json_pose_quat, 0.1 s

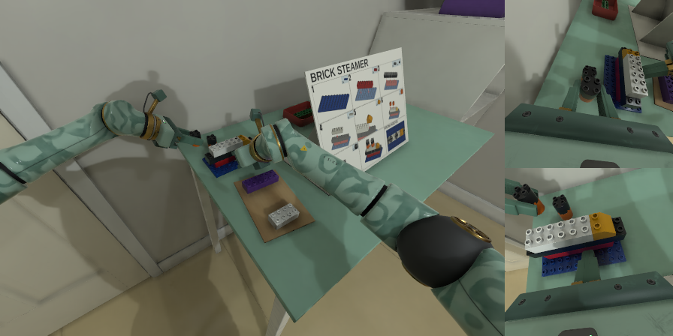R 684 194 21, 44 57 -69, 79 -61 1, 0. L 689 347 54, 65 -50 -57, -61 -79 0, 31. Base. Camera 255 25 394, 71 23 -67, 31 -95 0
{"right": {"position": [0.684, 0.194, 0.021], "rotation": [0.172, -0.823, -0.408, -0.355], "gripper": 0.000}, "left": {"position": [0.689, 0.347, 0.054], "rotation": [0.151, 0.840, -0.283, 0.438], "gripper": 0.031}, "base": [0.000, 0.000, 0.000]}

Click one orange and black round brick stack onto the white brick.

{"right": {"position": [0.685, 0.193, 0.012], "rotation": [0.169, -0.828, -0.408, -0.346]}, "left": {"position": [0.690, 0.333, 0.094], "rotation": [0.151, 0.840, -0.284, 0.437], "gripper": 0.000}}
